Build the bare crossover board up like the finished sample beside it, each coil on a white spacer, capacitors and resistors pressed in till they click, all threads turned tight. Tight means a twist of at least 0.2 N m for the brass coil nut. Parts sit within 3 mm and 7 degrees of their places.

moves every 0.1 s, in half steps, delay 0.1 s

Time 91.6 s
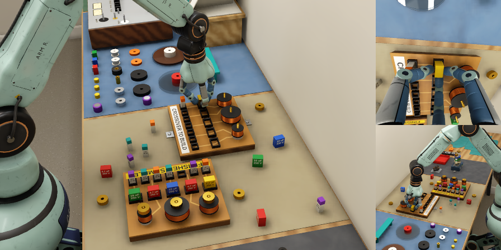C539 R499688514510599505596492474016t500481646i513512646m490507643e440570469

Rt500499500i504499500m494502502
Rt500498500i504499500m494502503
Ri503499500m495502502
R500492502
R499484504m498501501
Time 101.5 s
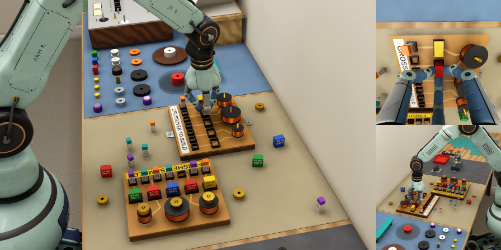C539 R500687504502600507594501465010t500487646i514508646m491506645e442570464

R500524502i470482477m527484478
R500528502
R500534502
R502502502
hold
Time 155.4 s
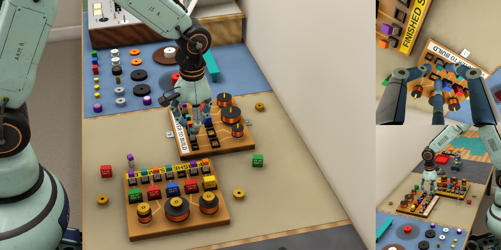C539 R494678478499600501483499598033t500475646i522512647m478512647e432560453

R580490564498484500500
R587498569500482500500
R587502569500480500500
R587502567500480498500
R587502569500480498500
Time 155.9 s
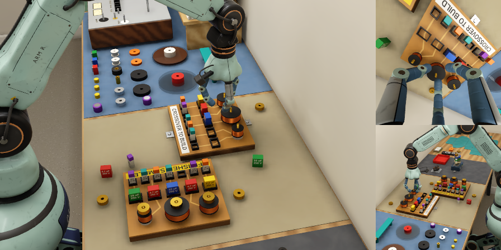C539 R514674494498600500468500595033t500475646i522512647m478512647e446572461

R585504569500480498500
R582510564500482498500
R573514556502486498500
R555522543502490498500
R534532525
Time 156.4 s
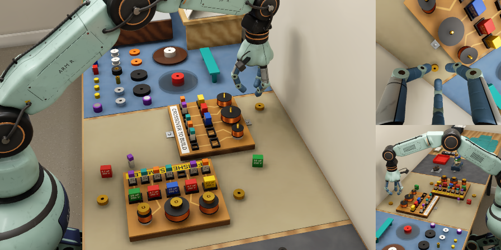C539 R536676512498600499452500588033t500475646i522512647m478512647e462595473

R518534513501498496500
R507526505
R502514500
R500506498
hold
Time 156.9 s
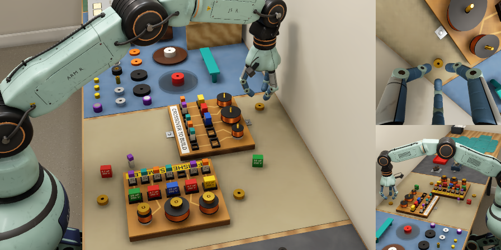C539 R541683515500600500450500587033t500475646i522512647m478512647e466604476

hold
hold
R500508502
R500518502
R500530500
R498538500
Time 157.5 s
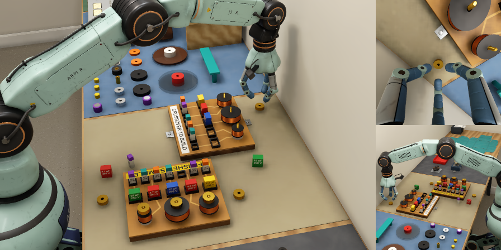C539 R541686515500600500450500587033t500475646i522512647m478512647e466605476

R500538500
R500532500
R500524500
R498514500
R500506500
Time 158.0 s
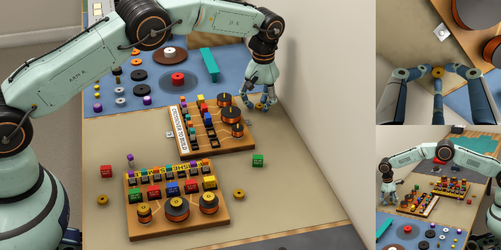C539 R541694515500600500450500587033t500475646i522512647m478512647e467607477

hold
hold
hold
Rt500504500i495498500m505498500
hold
Rt500504501i495497500m505497500
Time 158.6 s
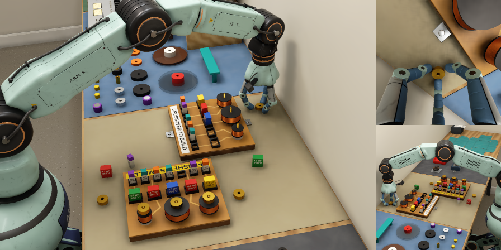C539 R541695515500600500450500587029t500477646i520511647m480511647e467608477

Rt500504501i495497500m505497500
Rt500505500i495497500m505497500
Rt500502499i498499499m502499499
Rt500506497i493496496m507496496
Rt500510495i488493493m512493493
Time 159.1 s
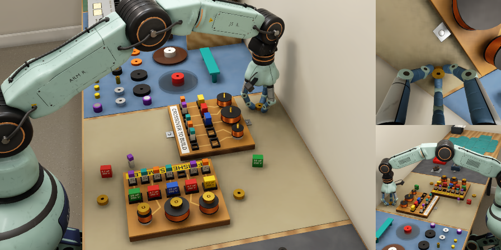C539 R541695515500600500450500587022t500481647i516509647m484509647e467608477

Rt500512495i486492492m515492492
Rt500511495
R500494500
R500486500
R498472500500498500500
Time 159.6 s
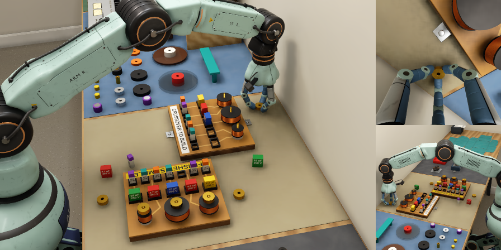C539 R541694515500600500450500587019t500482646i515509646m485509646e467607477

R496458497500492500500
R491442492500474500500
R483430485500448502500
R466432473500428502500
R450450460502418500500
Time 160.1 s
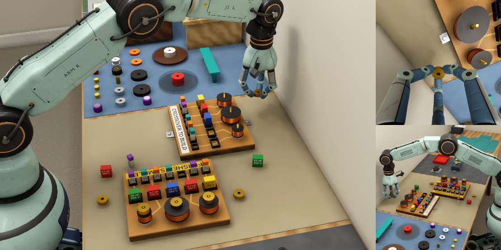C539 R538680513500600499428500569019t500482646i515509646m485509646e464599475

R438468452502416500500
R436486450500420500500
R443498455500434502500
R452502463500456502500
R464506473500476500500
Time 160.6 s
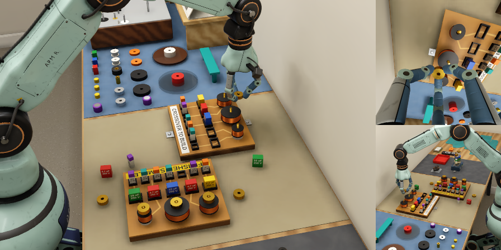C539 R522675501500600500400500507019t500482646i515509646m485509646e452579466

R481508484500490500500
R491508492
hold
hold
hold
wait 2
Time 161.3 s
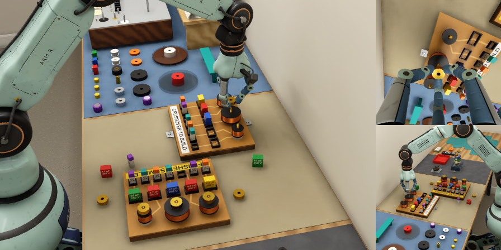C539 R518676498500600500400500500019t500482646i515509646m485509646e448575464

R500506500496500499500
R498514500492500499500i486491492m514494493
R498518502
R500518500
R500518500
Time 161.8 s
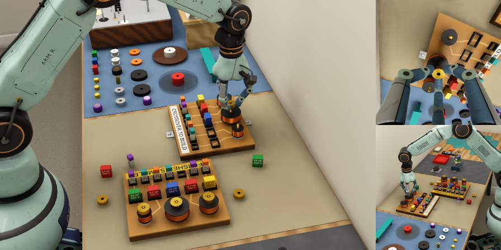C539 R518679498501600497400501500019t500482646i515509646m485509646e449576465

R500516500
R500512500
R500506500
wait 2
Rt500505498i493496497m507497497
Rt500499500i499500500m500500501
Rt500498500i502501500m498501500
Rt500496500i503502500m497502500
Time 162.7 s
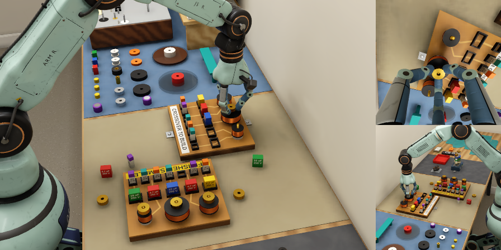C539 R518682498501600497400501500022t500481647i517509647m484509647e450577465

Rt500496500i504502500m497502500
Rm497502500
Ri502501500
Rm498501500
R500498500502498500500
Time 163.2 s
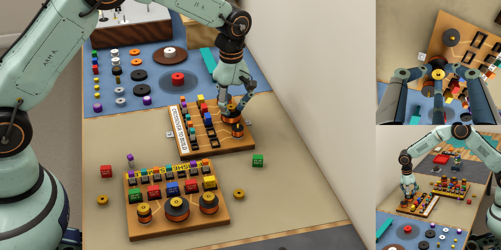C539 R518682498501600497400501500030t500476647i521511647m480512647e450577465

R500494498506494501500
R500494498506482501500
R500498498504462501500
R500500500502462502500
R500500500500480500500
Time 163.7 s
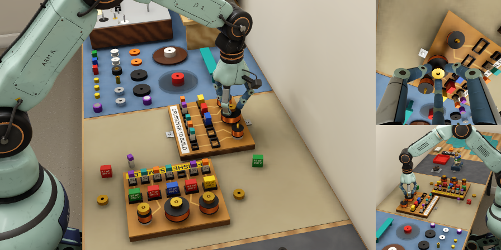C539 R518681497500600500402500481031t500476647i521512647m479512647e450576464

hold
hold
hold
Rt500505500i495498500m505497500
hold
Rt500505500i495497500m505497500
